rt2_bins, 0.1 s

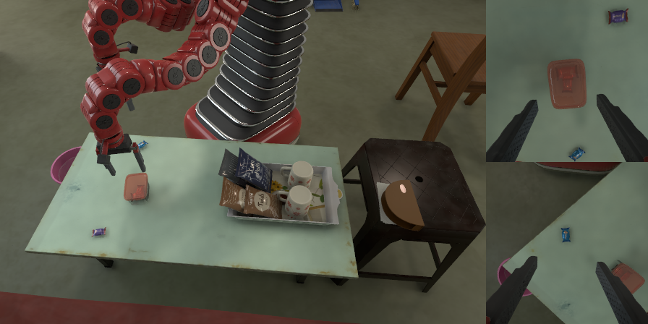R 509 -7 232, 2 1 -100, 0 100 1, 80. L 625 186 144, 1 0 -100, 85 -53 0, 80. Camera 699 818 870, -40 -46 -79, -76 65 0

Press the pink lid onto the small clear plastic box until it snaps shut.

0 128 128 128 128 128 128 0 128 128 128 128 128 128 0
